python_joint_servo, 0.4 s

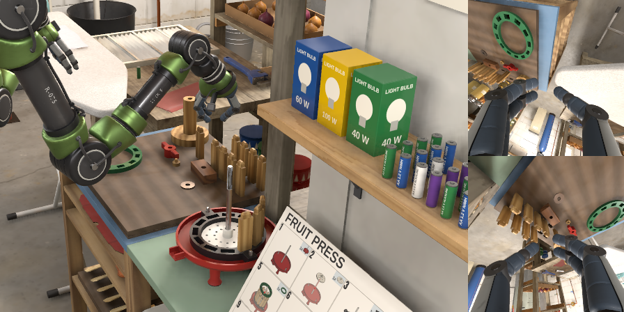R joints -15 15 114 -10 -87 -127, 587 -54 1046, 16 42 -89, -86 51 8, 21, tips 0 -20 145, 12 19 147, -12 19 146. L joints 52 -7 139 0 -100 -126, 349 449 1034, 46 -26 -85, -4 95 -31, 24, tips 0 21 146, 12 -20 147, -12 -20 147. Torso joints 681. Base. Camera -115 -1528 1773, 41 79 -46, 90 -44 3
right.servo_j([-0.260, 0.254, 1.989, -0.179, -1.518, -2.221])
right.gripper.move(0.021)
right.move_thumb(0.000, -0.020, 0.145)
right.move_index(0.012, 0.019, 0.147)
right.move_middle(-0.012, 0.019, 0.146)
left.servo_j([0.916, -0.114, 2.418, 0.004, -1.749, -2.207])
left.gripper.move(0.024)
left.move_thumb(0.000, 0.021, 0.146)
left.move_index(0.012, -0.020, 0.147)
left.move_middle(-0.012, -0.020, 0.147)
torso.move(0.681)
base.move(0.000, 0.000, 0.000)

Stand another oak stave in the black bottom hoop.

right.servo_j([-0.404, 0.375, 1.739, -0.102, -1.349, -2.272])
right.gripper.move(0.022)
right.move_index(0.012, 0.018, 0.147)
left.servo_j([0.917, -0.114, 2.418, 0.005, -1.749, -2.207])
left.move_thumb(0.000, 0.020, 0.146)
